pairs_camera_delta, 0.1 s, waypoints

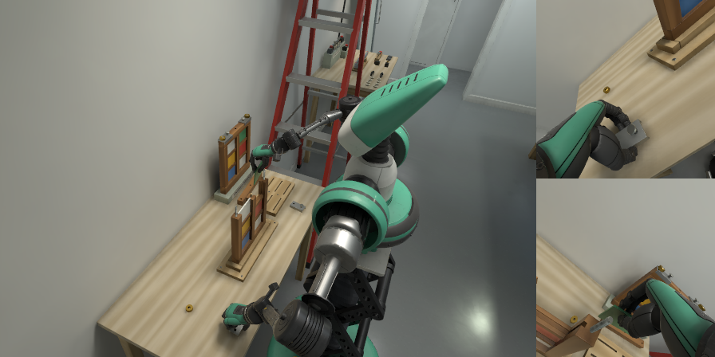R -44 -38 1433, -16 71 68, -92 -37 16, 0, tips 15 39 124, 24 53 126, 6 54 125, -10 42 56, -22 41 51. L -104 505 1196, -6 78 62, 90 31 -31, 32, tips 15 -22 124, 23 -68 125, 6 -69 124, -10 -43 56, -22 -41 51. Base. Camera 1158, 5 -78 -62

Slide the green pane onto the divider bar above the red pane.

R: position x=-33 y=-7 z=-94 rotation rx=-1.6 ry=+2.2 rz=-0.7 thumb thumb_x=+2 thumb_y=+19 thumb_z=-7 index index_x=-2 index_y=-9 index_z=-4 middle middle_x=+0 middle_y=-9 middle_z=-5 ring ring_x=+0 ring_y=+0 ring_z=+0 little little_x=+0 little_y=+0 little_z=+0 | L: position x=+0 y=+1 z=+1 rotation rx=+0.6 ry=-0.5 rz=-0.1 grip=-14 thumb thumb_x=+2 thumb_y=-20 thumb_z=-5 index index_x=-1 index_y=+10 index_z=-3 middle middle_x=-1 middle_y=+8 middle_z=-3 ring ring_x=+0 ring_y=+0 ring_z=+0 little little_x=+1 little_y=+1 little_z=+1 | base forward=+0 left=+0 turn_left=+0.0
